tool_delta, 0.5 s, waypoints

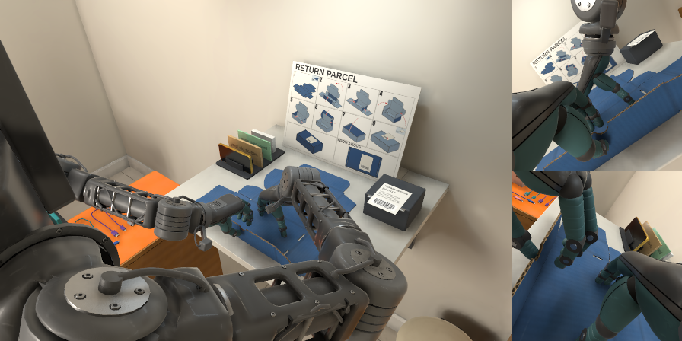R -6 689 718, 0 100 1, -52 -1 85, 90, tips 15 -5 125, 21 96 126, 4 103 125, -12 99 122. L -84 651 666, 25 93 28, -66 38 -66, 21, tips 15 -29 124, 21 -64 125, 4 -66 124, -13 -63 122. Base. Camera 1525, -4 58 81, 100 8 0

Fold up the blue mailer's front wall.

R505492518502501500485t500516502i500494501m500495501r500500500 L508512503478505512481t501486496i499506498m500504499r500503500 B500500500
